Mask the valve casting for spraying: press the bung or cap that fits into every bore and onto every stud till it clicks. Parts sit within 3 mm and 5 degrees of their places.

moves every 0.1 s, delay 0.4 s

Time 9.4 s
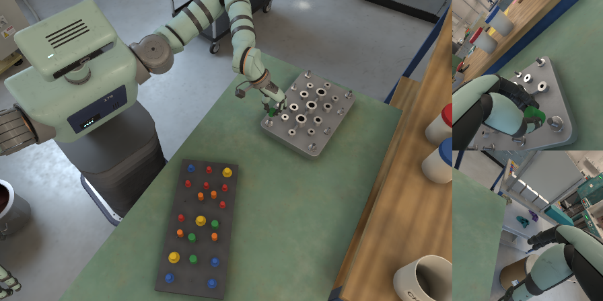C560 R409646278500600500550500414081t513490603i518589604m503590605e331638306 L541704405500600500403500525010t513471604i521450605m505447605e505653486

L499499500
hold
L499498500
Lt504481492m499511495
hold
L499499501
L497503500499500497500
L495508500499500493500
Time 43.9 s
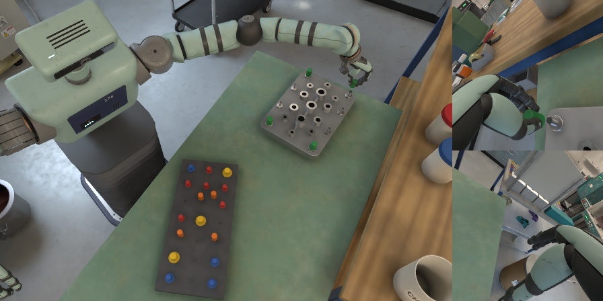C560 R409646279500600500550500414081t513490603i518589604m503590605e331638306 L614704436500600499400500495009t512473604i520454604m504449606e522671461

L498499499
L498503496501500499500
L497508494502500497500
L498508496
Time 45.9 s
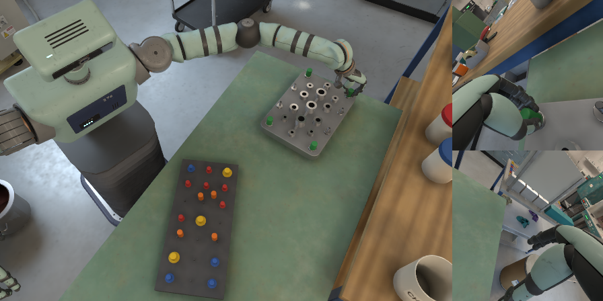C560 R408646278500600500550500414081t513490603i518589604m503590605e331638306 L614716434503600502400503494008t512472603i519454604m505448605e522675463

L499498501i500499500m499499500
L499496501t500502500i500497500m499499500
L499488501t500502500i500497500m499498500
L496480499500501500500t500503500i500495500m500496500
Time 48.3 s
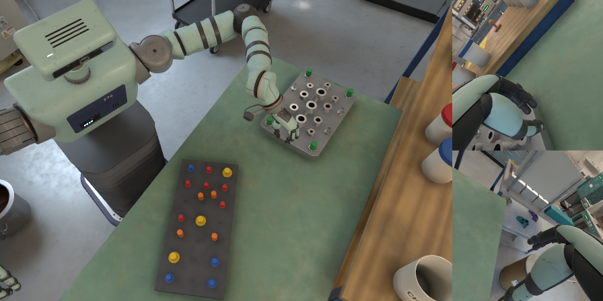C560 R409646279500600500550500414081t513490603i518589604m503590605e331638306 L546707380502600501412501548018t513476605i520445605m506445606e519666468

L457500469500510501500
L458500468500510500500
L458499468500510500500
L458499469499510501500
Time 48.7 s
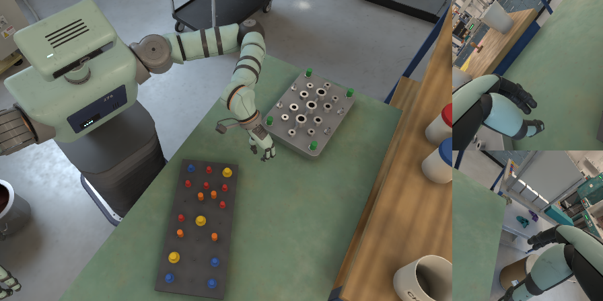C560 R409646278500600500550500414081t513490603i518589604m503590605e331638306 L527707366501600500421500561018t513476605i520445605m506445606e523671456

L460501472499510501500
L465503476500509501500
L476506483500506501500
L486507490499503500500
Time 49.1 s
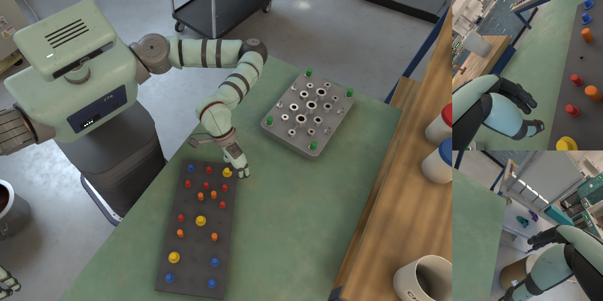C560 R409646278500600500550500414081t513490603i518589604m503590605e331638306 L508708351501600501431500572018t513476605i520445605m506445606e524674437

L494504497
hold
hold
L500498501
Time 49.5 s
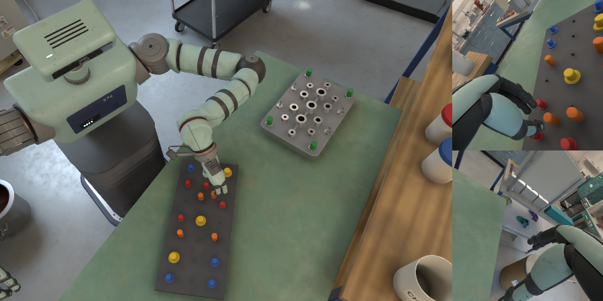C560 R408646278500600500550500414081t513490603i518589604m503590605e331638306 L496710341500600501439499580018t513476605i520445605m506445606e522676423

L500499501
L500505501
L500511502
L500513502
L500511502t500496500i500502500m500503500
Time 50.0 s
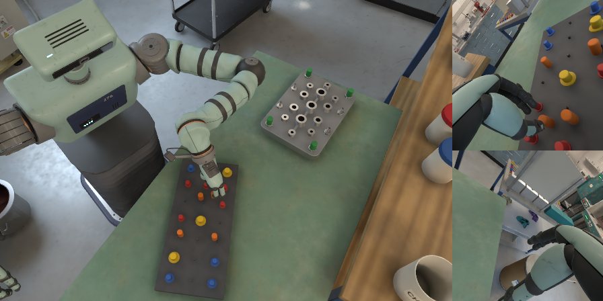C560 R408646278500600500550500414081t513490603i518589604m503590605e331638306 L495711341500600500440500580018t513476605i520445605m506445606e522677422

L499508502t500494500i500504500m500506500
L499504501t500494500
L500502501t500494500i500504500m500506500
Lt500500499i500504500m500500499
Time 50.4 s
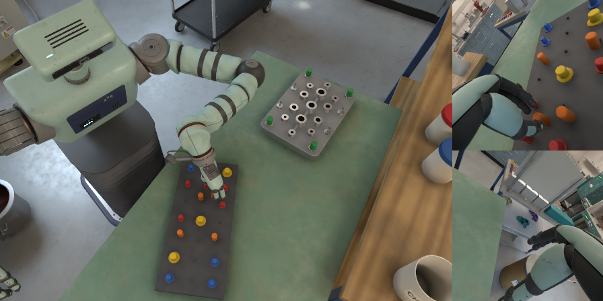C560 R409646278500600500550500414081t513490603i518589604m503590605e331638306 L495715341500600500440500580018t513476605i520445605m506445606e522680422

Lt500497499i501500500m500502499
Lt501489497i499503499m499505498
Lt502481493i499506497m499509496
Lt501483494
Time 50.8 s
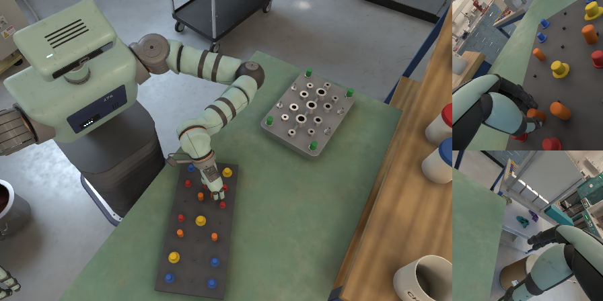C560 R409646278500600500550500414081t513490603i518589604m503590605e331638306 L495718341500600500440500580011t513472605i520449605m506449606e522682422

L500497501i499507497
L499490501t501486495
L500481502
L505471509500496501500
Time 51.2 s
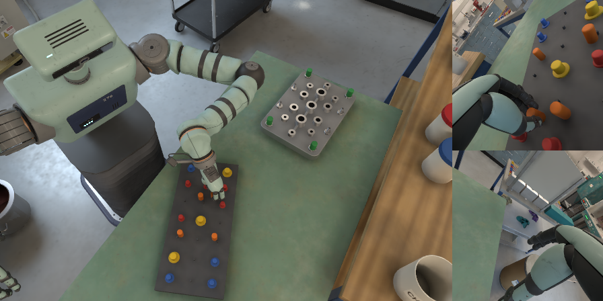C560 R409646278500600500550500414081t513490603i518589604m503590605e331638306 L495718341500600500440500580007t513470605i520450605m505451606e522682422

L512466519500492501500
L520473531500490500500t501485494i498508497m500509496
L526484540500488500500t501483493i498509497m500510496
L529492543500487500500t501480492i498510497m499511495
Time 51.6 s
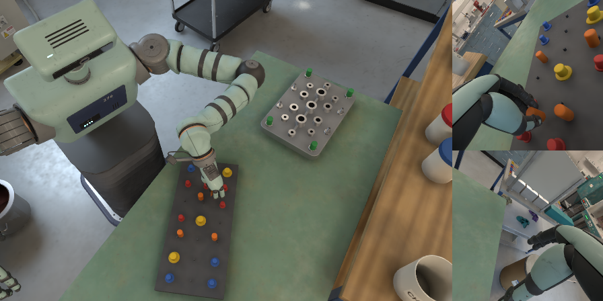C560 R409646278500600500550500414081t513490603i518589604m503590605e331638306 L495715341500600500440500580006t513469604i520450605m505451605e522679422

L530496544501487500500
L530498545501487500500i498510496
L530499545501487500500
L530499545501486500500
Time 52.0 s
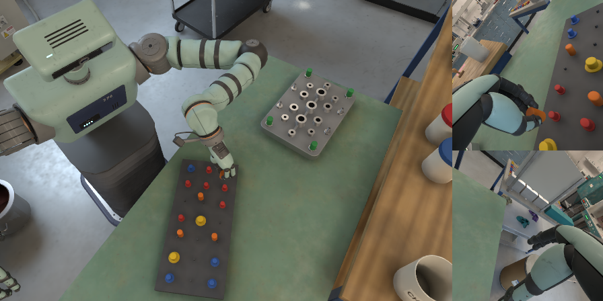C560 R408646278500600500550500414081t513490603i518589604m503590605e331638306 L502704351500600499430500572006t513469604i520450605m505451605e524670435

L530499544501486500500
L529499544501487500500
L529498544500487499500
L530498545500487499500
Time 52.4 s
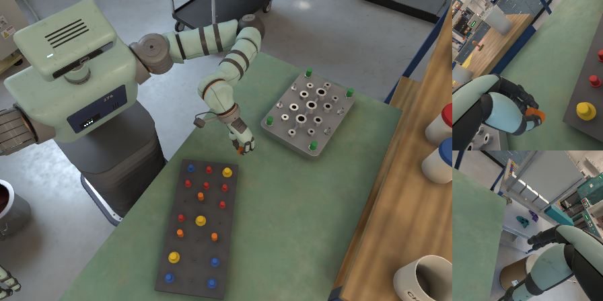C560 R409646278500600500550500414081t513490603i518589604m503590605e331638306 L516703373499600499416500555005t513469604i520450605m504451605e522665457

L529498544501487500500
L529498544501487500500
L529499543501487500500
L527499540500488499500
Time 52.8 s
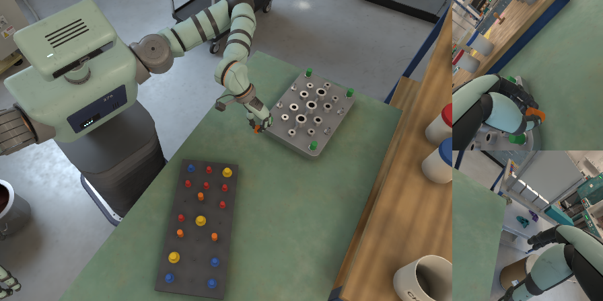C560 R409646278500600500550500414081t513490603i518589604m503590605e331638306 L530703392500600499407500536005t513469604i520450605m504451605e513658476

L523499536500490499500
L517500527501493500500
L510500516501496500500
L504500508t501484494i498509497m501509496
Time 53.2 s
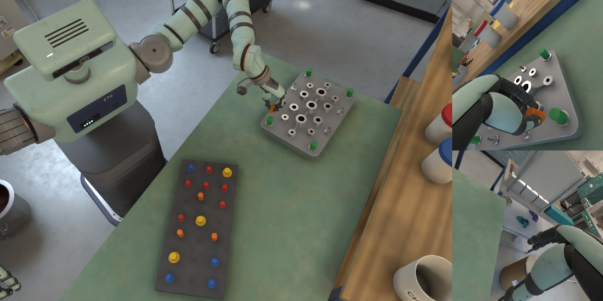C560 R409646278500600500550500414081t513490603i518589604m503590605e331638306 L543703411499600500402499517005t513469604i520450605m504451605e501650488

Lt500487495i498508497m501508496
L499498501500500499500
L499498500t500486495m500508496
hold
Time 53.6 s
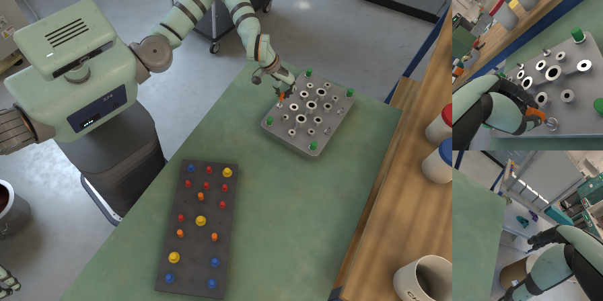C560 R409646279500600500550500414081t513490603i518589604m503590605e331638306 L551704423499600500400499506005t513469604i520450605m504451605e496647492

hold
hold
hold
L498499500
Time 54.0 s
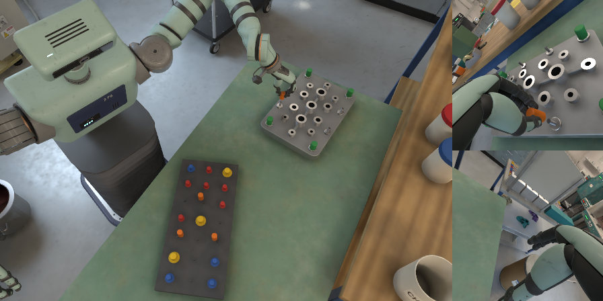C560 R409646278500600500550500414081t513490603i518589604m503590605e331638306 L551704424500600500400500506006t512470604i520450605m505451605e495647492

hold
hold
hold
L499503500503500499500
L498508500506500498500
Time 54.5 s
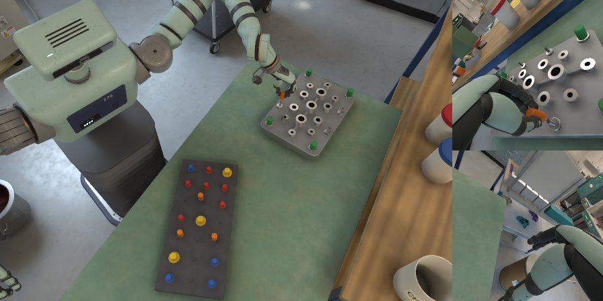C560 R409646278500600500550500414081t513490603i518589604m503590605e331638306 L551704424500600500400500506006t512470604i520451605m505451606e495647492

L498509500
L499508501502500499500
L499507501
L499508501
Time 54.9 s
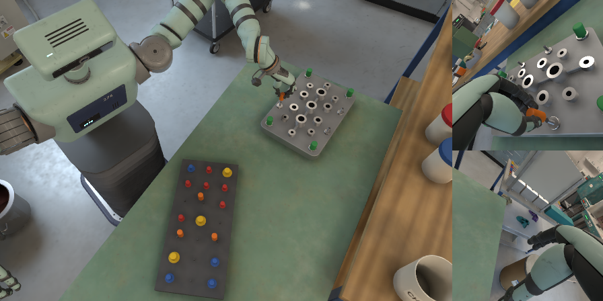C560 R409646279500600500550500414081t513490603i518589604m503590605e331638306 L551706423501600503400501506006t512470604i520451605m505451606e496647492

L499510501t502484494
L499513501t502481493i498508497m499509496
L500516501t502479492i498509497
L500516501t503479491i498510496m500510495
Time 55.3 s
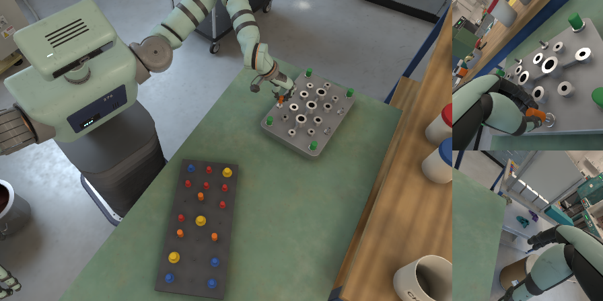C560 R409646279500600500550500414081t513490603i518589604m503590605e331638306 L551709423503600506400502506006t512470605i520451604m505451605e498648490

L500512501t503479491m500509496
L500509501
L500502500499500500500t503484493i498509497m500502500
Lt503484493i499505498m500502499
